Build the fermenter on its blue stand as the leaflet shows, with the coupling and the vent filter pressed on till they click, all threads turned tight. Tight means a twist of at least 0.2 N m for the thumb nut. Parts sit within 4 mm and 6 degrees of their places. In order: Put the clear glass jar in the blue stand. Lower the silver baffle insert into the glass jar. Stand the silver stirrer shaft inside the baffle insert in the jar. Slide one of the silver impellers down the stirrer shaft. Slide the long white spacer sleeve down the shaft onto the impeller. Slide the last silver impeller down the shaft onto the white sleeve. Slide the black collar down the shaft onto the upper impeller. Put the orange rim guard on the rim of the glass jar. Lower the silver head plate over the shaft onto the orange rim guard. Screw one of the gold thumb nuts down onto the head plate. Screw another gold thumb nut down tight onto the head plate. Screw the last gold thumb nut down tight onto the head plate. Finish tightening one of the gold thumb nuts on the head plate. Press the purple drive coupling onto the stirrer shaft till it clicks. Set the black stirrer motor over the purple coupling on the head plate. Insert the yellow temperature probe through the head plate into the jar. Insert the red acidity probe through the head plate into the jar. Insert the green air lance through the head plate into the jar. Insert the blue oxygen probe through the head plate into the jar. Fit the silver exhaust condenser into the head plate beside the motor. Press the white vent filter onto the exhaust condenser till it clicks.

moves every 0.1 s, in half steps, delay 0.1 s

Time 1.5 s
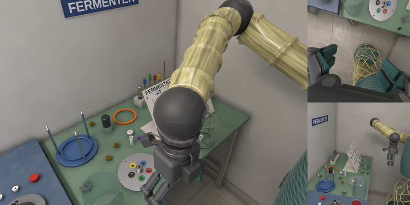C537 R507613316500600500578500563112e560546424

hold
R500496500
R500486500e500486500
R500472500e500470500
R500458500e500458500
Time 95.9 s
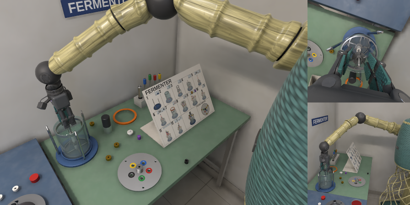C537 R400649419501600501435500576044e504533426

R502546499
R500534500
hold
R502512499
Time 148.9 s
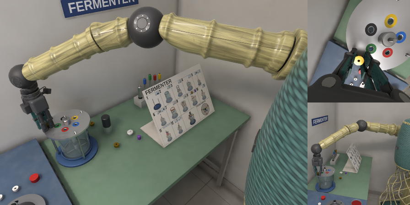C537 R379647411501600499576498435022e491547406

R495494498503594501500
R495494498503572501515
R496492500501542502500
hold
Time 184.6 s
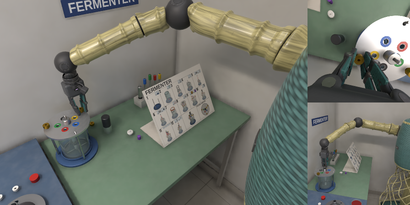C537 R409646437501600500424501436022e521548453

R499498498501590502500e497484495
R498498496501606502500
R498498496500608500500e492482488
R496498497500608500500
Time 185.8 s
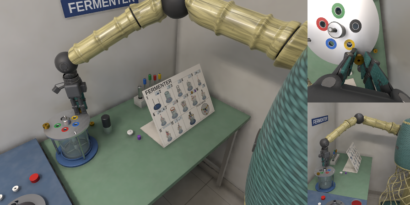C537 R410646437501600499484501599022e517536446

R494496501503608501500e487474475
R494496501503610501500
R494496501504608503500e487474473
R494496501504608503500
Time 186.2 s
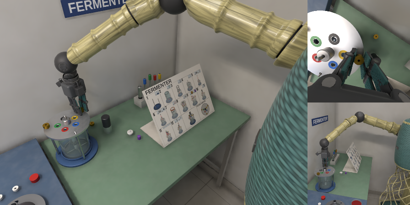C537 R409646437502600499568500573022e514532441

R494496501503608501500
R494496501503608501500e486474467
R494496501503608501500
R494494501503608501500
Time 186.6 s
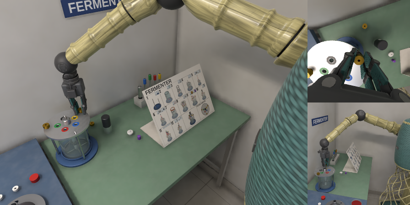C537 R409647437502600499600498502022e511527435

R496494500503608501500e484474459
R496494500503610501500
R496494500503608501500
R496494500503608501500e482480455
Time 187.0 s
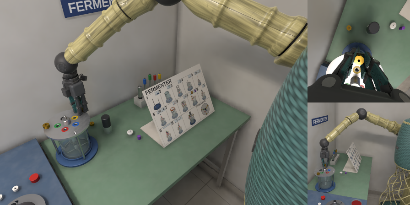C537 R409647437501600499571498430022e508522427

R496494500503606501500
R496494500503586501500
R496494500503562501515e481486449
R496492500503534501500
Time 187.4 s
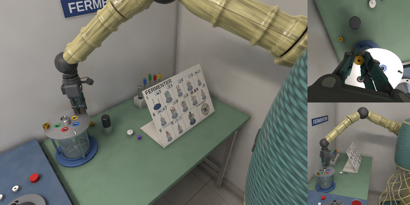C537 R409647437501600499516498401022e504519418

hold
hold
hold
R497494499
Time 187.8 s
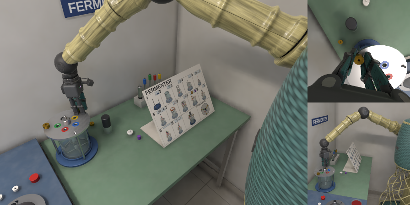C537 R409646437501600499501499400030e503518414

hold
hold
R500500500500494500500
R500500500500456500500
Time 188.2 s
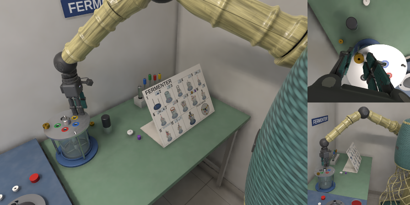C537 R409646437501600500502500400037e502517414

R500500500500416500500
R500500500500398500500
R501500502500396500500e519514546
R502500499499394498500
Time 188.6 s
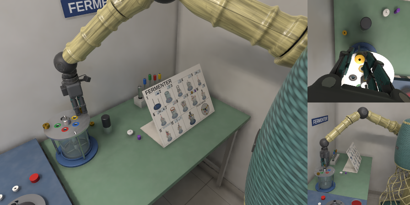C537 R409646437501600500559500419037e505519419

R502500499499396498500
R500500500498396501500e516518541
R499498498498394501500e518522545
R501500502500394500500
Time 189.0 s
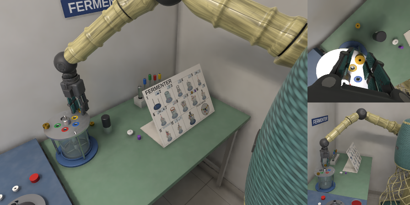C537 R409646437501600500599499484037e508522428

R501502502499394498500e516526537
R499500498499394498500
R500500500500394500500e514524533
R502500499500394500500
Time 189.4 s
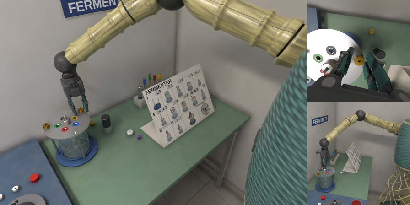C537 R409646437501600500580499560037e512527436

R502500499500396500500e514524529
R501500497497394499500
R500500500499394498500
R498500501500396500500e511524521
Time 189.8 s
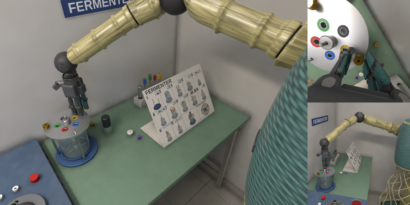C537 R409646437501600499514500599037e515533442

R501502497500396500500
R500500500498394501500e512526523
R500498500498394501500
R502502499500394500500e509524518
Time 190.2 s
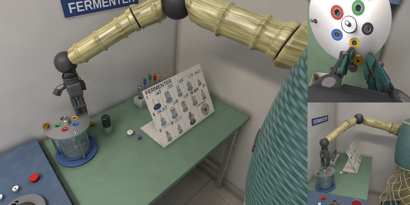C537 R409646437501600499439501579037e517537446

R501500497500394500500
R499500498499394498500e506526513
R500500500500394500500
R500500500500396500500e509522513
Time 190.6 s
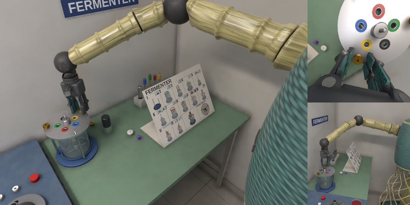C537 R409646437501600499401501513037e519542450

R500498500500398500500
R500502500500416500500
R500500500500438500500
R502500499499466498500
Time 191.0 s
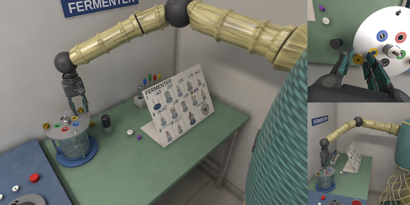C537 R409646437501600500415500448037e520546452

Re504508504
hold
R499500498500502500482
R499500498
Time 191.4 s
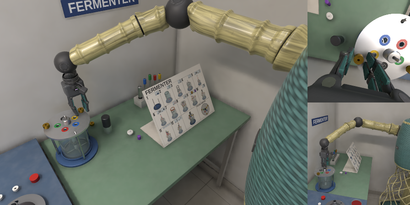C537 R409646437501600500420501440037e520547453

hold
hold
hold
R499500498501500502495
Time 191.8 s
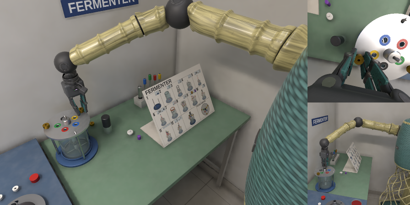C537 R409646437501600500420501440023e520547452

hold
hold
R497500499500544500500
R497500499500588500500e496486491
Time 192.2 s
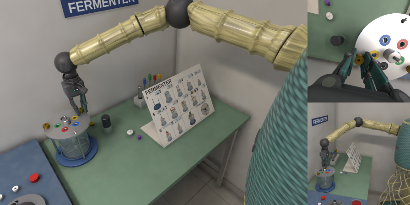C537 R409646437501600500418501443022e520547453

R497498499500604500500
R497498499501606502500e495478489
R497498499501608502500
R496498497501608502500e491480487
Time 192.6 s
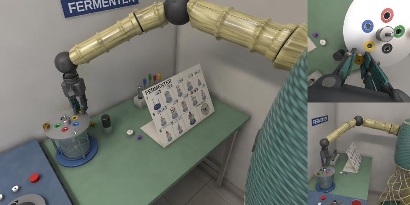C537 R409646437501600499400501506022e519543451

R496498497501608502500
R495498498501608502500e492476484
R495498498501608502500
R495498498503608501500e490476480
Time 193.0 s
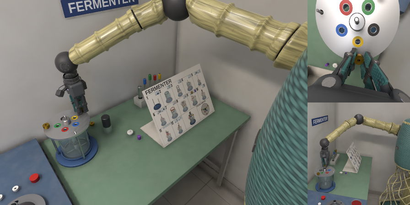C537 R409646437501600499442501581022e518539448

R495498498503608501500
R496498500501608502500
R494496501501608502500e488474477
R494496501503608501500
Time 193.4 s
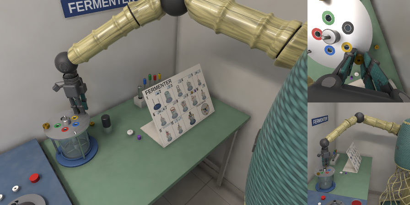C537 R410646437501600499518501598022e515534443

R494496501503608501500e488474472
R494496501503608501500
R494496501503608501500
R494496501503608501500e487472466
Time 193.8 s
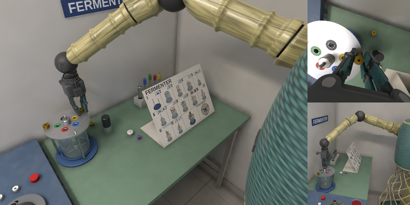C537 R409646437502600499583499556022e513529438

R494496501503608501500
R494494501503608501500
R496494500503608501500e482476460
R496494500504608500500
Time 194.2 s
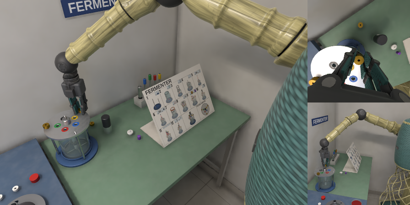C537 R409647437501600498598499480022e509524431

R496494500503606501500e480478456
R496494500503608501500
R496494500503608501500e481482454
R496494500503604501500
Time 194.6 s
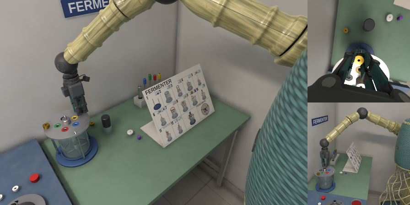C537 R409647437501600499555498416022e506520422

R496494500503586501500
R496492500503564501515
R496492500503536501500
hold
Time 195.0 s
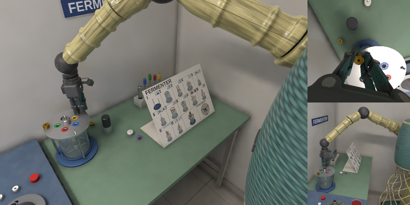C537 R409647437501600499502499400027e503518414

hold
R502500499500492500500
R500502500500456500500e512506528
R500502500499418498500
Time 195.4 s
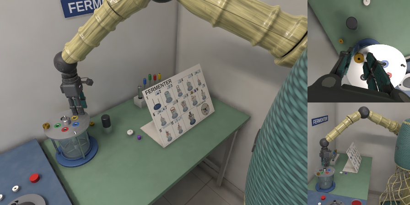C537 R409646437501600500506500400037e502517413

R501500502499398498500
R500498500500394500500e518512545
R501500497500394500500
R502500499500396500500
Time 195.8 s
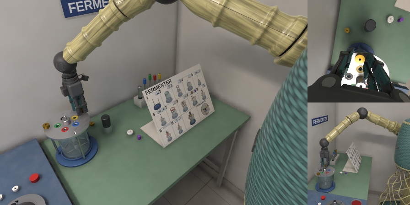C537 R409646437501600500572499431037e506520422

R501500502497394499500e519522542
R500500500497394499500
R500502500500396500500e518524540
R500500500500394500500
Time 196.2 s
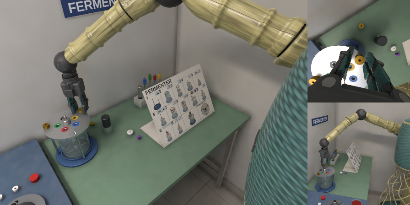C537 R409646437501600499600499493037e510524431

R500500500500394500500
R499500498500394500500e514526533
R501500497499394498500
R500500500499394498500
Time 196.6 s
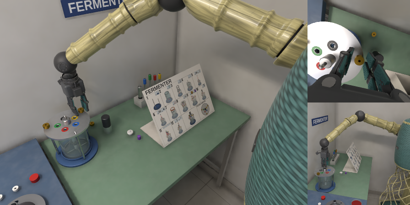C537 R409646437501600500568499573037e513529438

R500502500498396501500e513526527
R500500500498394501500
R502500499500394500500e512524523
R502500499500394500500
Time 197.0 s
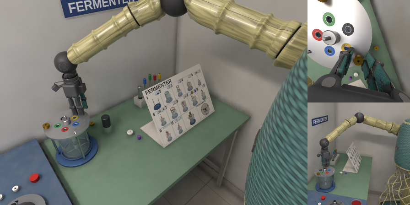C537 R409646437501600500496501600037e516534444

R499500498500396500500e510526520
R500500500499394498500
R500500500499394498500
R500500500500394500500e508524516
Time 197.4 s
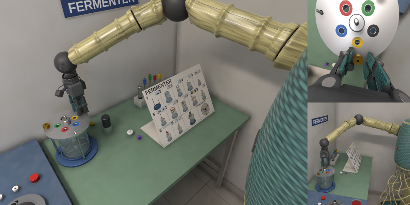C537 R409646437501600499426501568037e518539448

R501500497500394500500
R502502499498394501500
R500498500498394501500e510520515
R500500500500398500500
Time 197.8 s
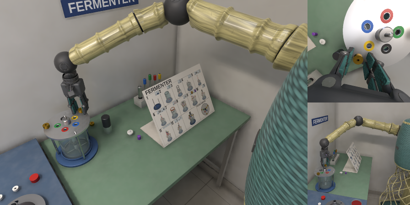C537 R409646437501600499400501495037e519544451

R500500500500416500500
R500500500500440500500e503512505
R499500498500468500500
R502500499500488500500
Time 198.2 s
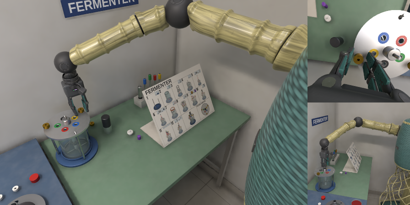C537 R409646437501600500418500443037e520547452

hold
R500500500500500500482
R499500498
hold
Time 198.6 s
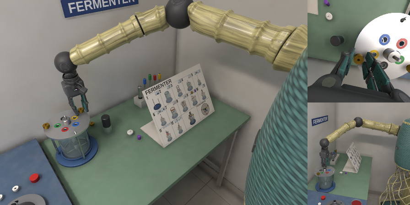C537 R409646437501600500419501441024e521547453

hold
hold
R499500498500502500495
hold
R499500498500500500500
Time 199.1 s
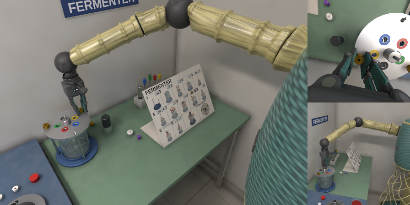C537 R409646437501600500419501442023e520547453

hold
R499500498500506500500
R499500498500544500500
R497500499500584500500e496488493
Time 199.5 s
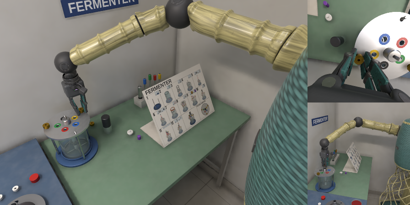C537 R409646437501600500416501446023e520547453

R497498499500602500500
R497498499503606501500e495480489
R497498499503606501500
R496498497501608502500
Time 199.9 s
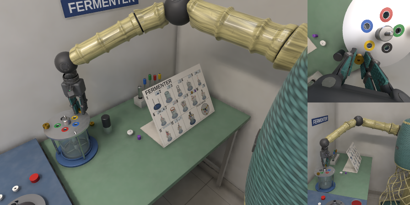C537 R409646437501600500402501518022e519544451

R496498497501608502500e491480487
R495498498501608502500
R495498498501606502500
R495498498501606502500e491476482
